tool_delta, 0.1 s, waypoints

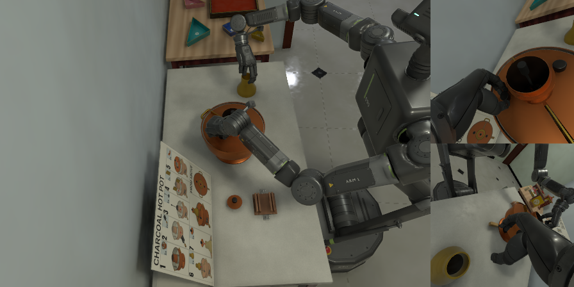R 77 1031 1073, -12 98 -13, 41 -7 -91, 66, tips 15 6 124, 24 87 125, 6 88 125, -10 40 66, -22 39 60. L -43 1034 755, 5 100 8, 77 2 -64, 17, tips 15 -29 125, 24 -62 126, 7 -61 125, -10 -43 56, -22 -42 51. Base. Camera 1932, -5 82 57, 100 6 0

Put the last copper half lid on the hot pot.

R509484509503504509499t500501500i500500500m500500500l500500500 L500500500500500500506t500503500i500497500m500496500r500500500l500500500 B500501500
